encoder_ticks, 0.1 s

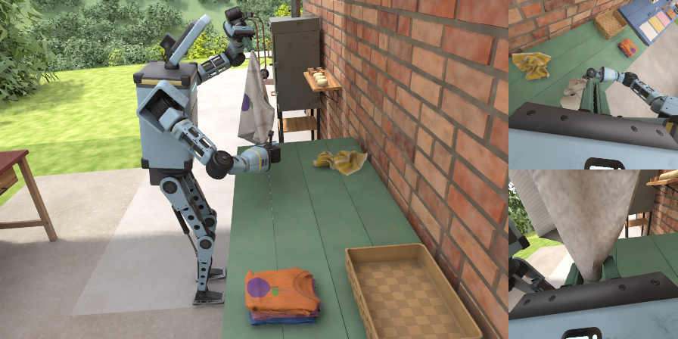R joints 50 30 -63 81 -43 60 -95, 408 -7 958, -23 97 -12, 97 23 0, 30. L joints 112 25 -46 99 98 -92 -148, 393 32 1431, 32 -64 -70, -81 -57 15, 3. Torso joints 515. Base. Camera 381 -1815 1717, -1 89 -45, 100 -3 -9
2616,2393,1334,2964,1562,2728,969,30,3317,2334,1527,3179,3168,998,359,3,515,0,0,2048

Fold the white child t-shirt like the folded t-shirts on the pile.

2616,2394,1335,2965,1562,2728,969,30,3317,2334,1527,3179,3168,998,359,5,515,0,0,2048
